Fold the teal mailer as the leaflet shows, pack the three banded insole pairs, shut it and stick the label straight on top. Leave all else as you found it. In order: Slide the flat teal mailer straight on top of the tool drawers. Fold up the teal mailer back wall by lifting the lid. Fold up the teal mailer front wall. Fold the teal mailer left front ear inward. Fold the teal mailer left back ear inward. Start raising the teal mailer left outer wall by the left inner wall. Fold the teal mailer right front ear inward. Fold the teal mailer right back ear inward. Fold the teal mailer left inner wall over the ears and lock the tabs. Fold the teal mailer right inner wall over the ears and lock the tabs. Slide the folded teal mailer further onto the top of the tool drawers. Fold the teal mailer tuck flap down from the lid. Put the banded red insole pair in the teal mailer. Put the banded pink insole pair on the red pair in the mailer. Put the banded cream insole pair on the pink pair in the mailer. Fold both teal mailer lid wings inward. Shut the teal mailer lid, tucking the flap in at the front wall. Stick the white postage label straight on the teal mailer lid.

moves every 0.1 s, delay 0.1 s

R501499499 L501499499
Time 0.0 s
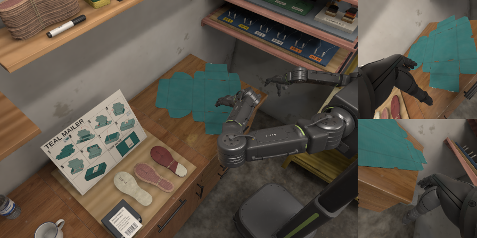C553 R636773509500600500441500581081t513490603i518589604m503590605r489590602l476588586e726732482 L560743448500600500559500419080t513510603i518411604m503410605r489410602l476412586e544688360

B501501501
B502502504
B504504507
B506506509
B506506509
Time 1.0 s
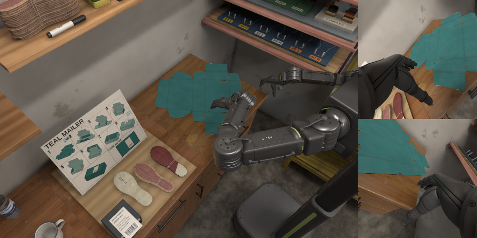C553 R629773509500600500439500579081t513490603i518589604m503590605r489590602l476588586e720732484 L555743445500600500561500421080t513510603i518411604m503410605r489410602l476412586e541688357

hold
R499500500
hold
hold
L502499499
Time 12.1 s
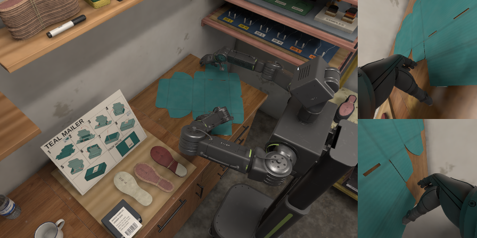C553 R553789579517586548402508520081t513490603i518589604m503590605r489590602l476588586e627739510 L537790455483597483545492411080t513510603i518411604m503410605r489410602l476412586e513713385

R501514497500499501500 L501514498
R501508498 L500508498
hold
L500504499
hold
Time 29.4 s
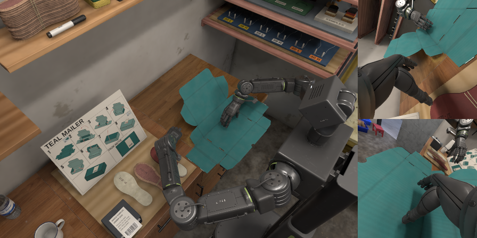C553 R574788465504599490428496431081t513490603i518589604m503590605r489590602l476588586e661740484 L496771424482593531441515420080t513511603i518411604m504410605r489409603l477414586e506727321

Ri500501500
hold
R501501500
hold
hold
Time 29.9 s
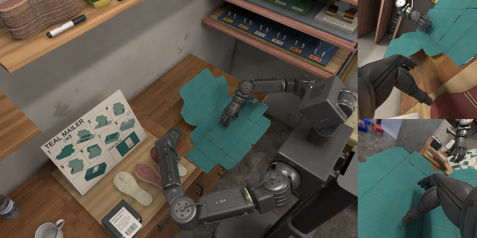C553 R574788465504599491428496431081t513489603i518589604m503590605r489590602l476588586e661740484 L496771424482593531441515420080t513511603i518412605m504410605r489409603l477414586e506727321

R501500500
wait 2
B497500500
B486498500
B469497500
B455495500
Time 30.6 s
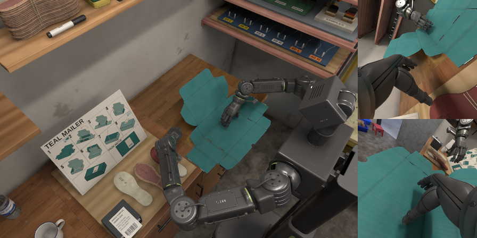C553 R575789465504599490428496431081t513489603i518589604m503590605r489590602l476588586e663740482 L496772423482594531441515420080t513511603i518412605m504410605r489409603l477414586e508727320

B447495501
B446494501
B452495500
B466496500
B484498500
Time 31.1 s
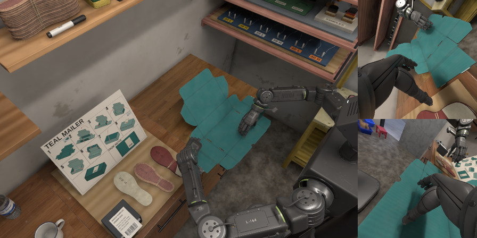C553 R598788449503600491428496431081t513489603i518589604m503590605r489590602l476588586e684740468 L519770407481593531441515420080t513511603i518412605m504410605r489409603l477414586e528727305

hold
hold
hold
hold
hold
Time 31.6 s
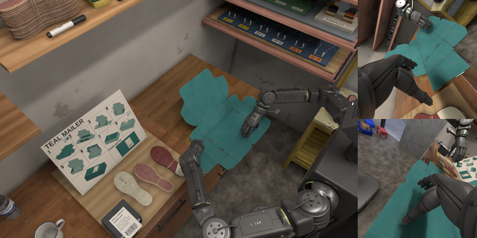C553 R599789448504599490428496431081t513489603i518589604m503590605r489590602l476588586e686740466 L520772406482594530441515420080t513511603i518412605m504410605r489409603l477414586e531727304

hold
hold
hold
hold
hold
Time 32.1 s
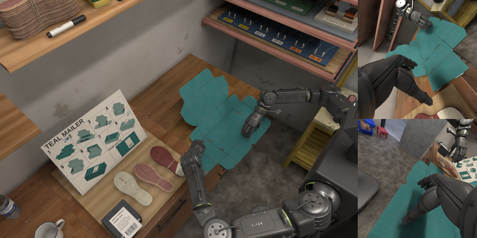C553 R600789447504599491428496431081t513489603i518589604m503590605r489590602l476588586e687740466 L521771406482593531441515420080t513511603i518412605m504410605r489409603l477414586e532727303

hold
hold
Li499499499m500509501r500504500l500500501
Li497499499m500531493r500524498l501511504
Li496499499m501547474r501550481l504538501
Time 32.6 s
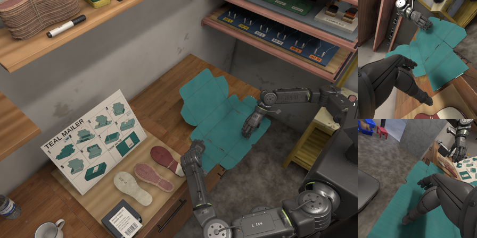C553 R600789447504599491428496431081t513489603i518589604m503590605r489590602l476588586e687740466 L521771406482593531441515420080t513511603i517412605m504412606r490411603l477414586e532727303

Lm501540462r502549461l506552479
Li498497499m502521469r502529457l504539462
Ll502515465
Lm500502494l500501482
Lm500500495r500499497
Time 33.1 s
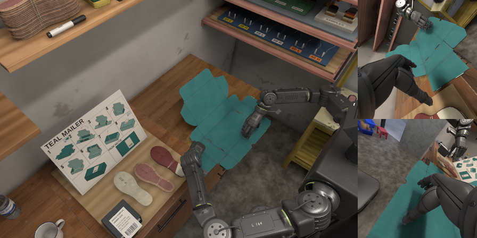C553 R600789447504599491428496431081t513489603i518589604m503590605r489590602l476588586e687740466 L521771406482593531441515420060t513511603i513413604m505463567r491467559l482468556e532727303

R500499500 L502500499r500500499
R490500507 L513502496500496501500r500500499l500499499
R476501516 L529504491500490503500
R460502527500501501500 L548508486500484505500
R449502534 L562510483500480506500
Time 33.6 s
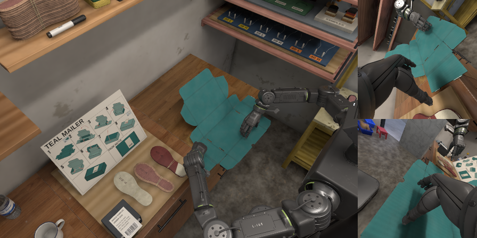C553 R597789450504599490428496431081t513489603i518589604m503590605r489590602l476588586e684741466 L525772404479593529445514418060t513511603i513411604m505463562r492466556l482467550e532727301

R445502537 L571513484503479505500
R447503535e436497493 L573514489506479505500
R460508526501501501500e450492495 L572517497511482503500
R477514515e468494496 L570520505515485502500
R491519506 L569523513518488501500
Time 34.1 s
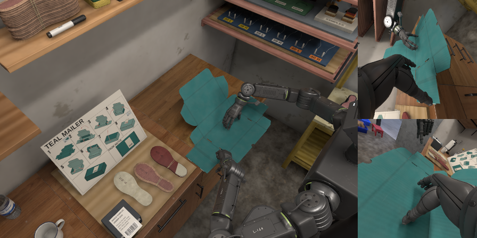C553 R576791464503599489427495432081t513489603i518589604m503590605r489590602l476588586e659742464 L552778398464590525469514406060t513511603i513411604m505463562r492466555l482467550e536735295

R499520502 L567525518520491501500
R501515500 L566527521522493501500
L564529522522494501500
Rm500500501 L563531524522494501500e566560511
Rt500503501 L562531524521494501500e569551512
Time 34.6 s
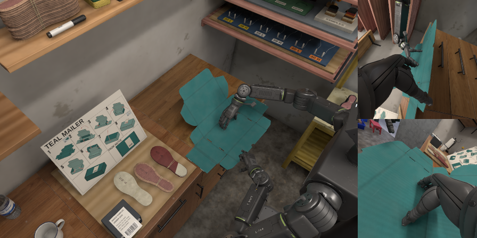C553 R573794466502600491427496432081t513487602i518589604m503589604r489590602l476588586e655742463 L581789405459580544483541410060t513511603i513411604m505463562r492466555l482467550e554764302

Rm499501502 L557528522519495502500e563539512
Rt499504501m499501502 L549525518516496502500e553528512
Rt499505501 L530528514511497501500e534517511
Rm499501502 L510534512
Rt499505502 L492532514502500500500
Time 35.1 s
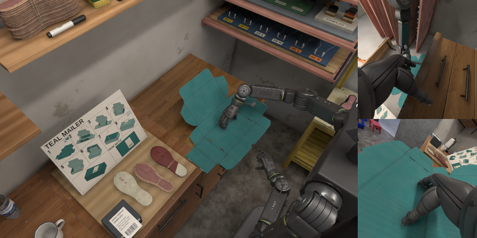C553 R573794466502600492426495432081t513488602i518589604m504590605r489590602l476588586e655742463 L604800413454565560489563423060t513511603i513411604m505463562r492466555l482467550e579781306

R501515501 L482524518
Rt500505502 L478511519
L480500517
Rt499505502 L486486512497501500500
L491475507494501499500
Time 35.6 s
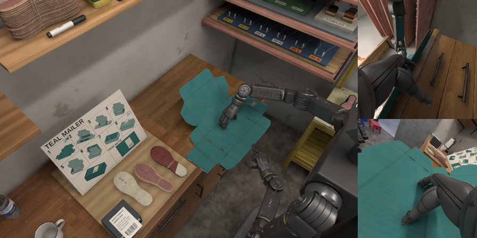C553 R573794466501600491426495432081t513489603i518589604m504590605r489590602l476588586e655742463 L599809420454564562489565425060t513511603i513411604m505463562r492466555l482467550e579781311

Rt499506502m498500502 L490463506488504494500e474489508
Rt498506502 L486457508483509488500e456479516
L478454514479513482500i498497499
Rm500499501 L471457520476514479500i497492497
Rm501498501 L466464526475513477500i497487496
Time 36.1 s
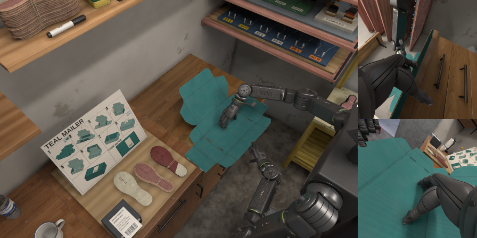C553 R573794466501600492426495433081t511490603i518589604m501591606r489590602l476588586e655742463 L595795422466578552488551415056t513511603i516421607m505463562r492466555l482467550e566776316

Rt502505502 L464472529475511476500i497486495
L464483530481508479500i496487495
Rt502505502m502497501 L466493529489504483500i496488495
Rt503505502m503497501 L471504525495501490500
L477509520i495489495
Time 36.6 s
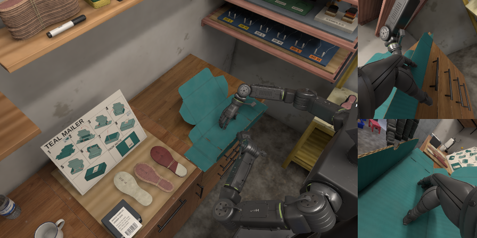C553 R573794466501600492426495433081t511490603i518589604m501591605r489590602l476588586e655742463 L583786432500596527485527405060t513511603i515413605m505463562r492466555l482467550e546756332

Rm504497501 L485509514i494491495
Rt503505502m504496502 Li494494496
Rm504496502 L496503504500499500500
Rm504496502 Li495498498
Rm504495502 Li495499499
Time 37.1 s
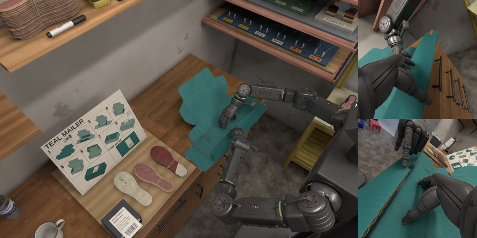C553 R572794467501600492426495433081t512489603i518589604m502591605r489590602l476588586e655742463 L577788437504596526485526405063t513511603i513407602m505463562r492466555l482467550e545754334

Rm505495502 L498501501i495500499
Rt503506502 L504496493500500500500
L511490483499501501500i496502500
Rm503494502 L518492468498503501500
L521498455496504500500i498504501
L505502449493505500500i500504502e487488463
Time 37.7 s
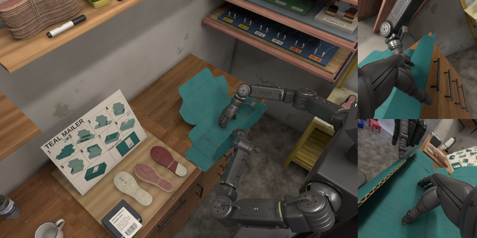C553 R572794467501600492426496433081t513489603i518589604m505591605r489590602l476588586e655742463 L581785432504597526483526405063t513511603i510407601m505463562r492466555l482467550e544754331

Rm501493502 L482500448490505501500i501503501
L461497450487505503500i503502501
Rm500493502 L453496450486505503500i503501501
Rt503507502 L452495451486506503500
L452495452486505503500
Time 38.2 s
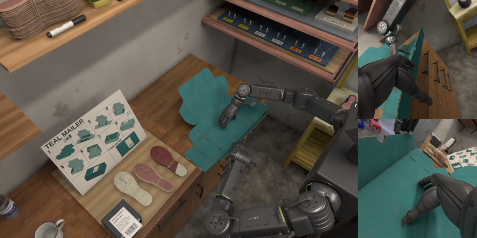C553 R572794466501600492426495432081t512488603i518589604m505591605r489590602l476588586e655742463 L573785410502599513475513404061t513511603i512411603m505463562r492466555l482467550e537744314

Rt503508502m499493502 L457496457488505503500
Rm499493503 L464497465489504502500
Rt504509503 L470499481
Rm499492503 L474501498
Rt505510503 L475503518
